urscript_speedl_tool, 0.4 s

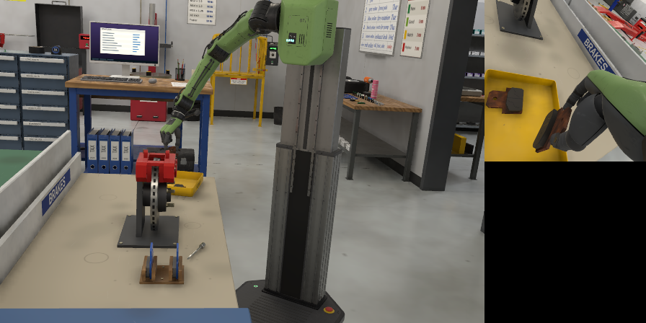R -282 524 2147, 5 100 -2, -60 1 -80, 28, tips 16 17 124, 15 74 125, 6 45 63, -10 43 55. Base. Camera 679, 2 25 97, 100 -6 0

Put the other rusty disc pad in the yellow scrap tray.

speedl(in_tool([-0.001, -0.019, 0.019, -0.04, -0.01, 0.04]), a=5)
rq_move(222)
set_thumb([0.000, 0.000, 0.000])
set_index([0.000, 0.000, 0.000])
set_middle([0.000, 0.000, 0.000])
set_ring([0.000, 0.000, 0.000])
set_base([0.000, 0.000, 0.000])
